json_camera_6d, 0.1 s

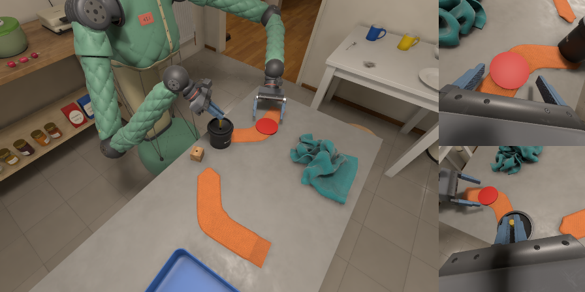R 3 -119 830, 72 52 47, -15 77 -62, 11. L 220 -138 984, -13 99 6, -98 -13 11, 110. Camera 729, 0 -62 -78
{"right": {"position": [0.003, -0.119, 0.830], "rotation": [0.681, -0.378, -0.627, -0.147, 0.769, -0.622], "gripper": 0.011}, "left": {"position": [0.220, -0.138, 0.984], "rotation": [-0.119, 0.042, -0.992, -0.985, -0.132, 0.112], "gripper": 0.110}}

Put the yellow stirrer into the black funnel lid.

{"right": {"position": [0.003, -0.110, 0.841], "rotation": [0.682, -0.377, -0.627, -0.147, 0.769, -0.622], "gripper": 0.000}, "left": {"position": [0.220, -0.138, 0.984], "rotation": [-0.119, 0.042, -0.992, -0.985, -0.132, 0.112], "gripper": 0.110}}
